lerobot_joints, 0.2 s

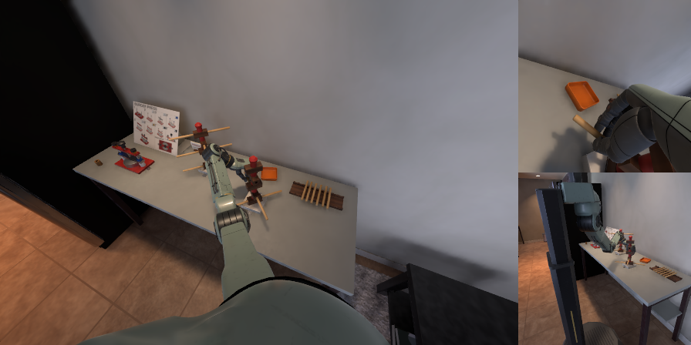R joints -43 46 57 -47 -103 75, 665 333 103, 0 -19 -98, 70 -70 14, 7, tips 21 39 149, 31 66 151, 9 65 150, -14 52 67. Torso joints 596. Base. Head 23 46. Camera 105 32 798, 64 27 -72, 39 -92 0
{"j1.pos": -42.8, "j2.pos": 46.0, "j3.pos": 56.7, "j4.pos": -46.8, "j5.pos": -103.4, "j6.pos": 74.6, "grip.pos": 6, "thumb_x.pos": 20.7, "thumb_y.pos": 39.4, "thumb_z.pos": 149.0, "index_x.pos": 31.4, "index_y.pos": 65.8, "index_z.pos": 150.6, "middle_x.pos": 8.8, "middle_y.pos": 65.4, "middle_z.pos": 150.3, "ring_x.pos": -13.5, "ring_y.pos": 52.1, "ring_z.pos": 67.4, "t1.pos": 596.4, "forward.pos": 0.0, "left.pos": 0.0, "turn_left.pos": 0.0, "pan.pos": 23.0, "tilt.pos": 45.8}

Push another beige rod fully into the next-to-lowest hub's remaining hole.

{"j1.pos": -42.9, "j2.pos": 45.7, "j3.pos": 57.2, "j4.pos": -46.9, "j5.pos": -103.8, "j6.pos": 74.3, "grip.pos": 7, "thumb_x.pos": 20.2, "thumb_y.pos": 38.7, "thumb_z.pos": 148.8, "index_x.pos": 31.0, "index_y.pos": 66.5, "index_z.pos": 150.5, "middle_x.pos": 8.8, "middle_y.pos": 66.2, "middle_z.pos": 150.2, "ring_x.pos": -13.5, "ring_y.pos": 52.2, "ring_z.pos": 67.4, "t1.pos": 596.4, "forward.pos": 0.0, "left.pos": -0.1, "turn_left.pos": 0.0, "pan.pos": 23.0, "tilt.pos": 45.9}
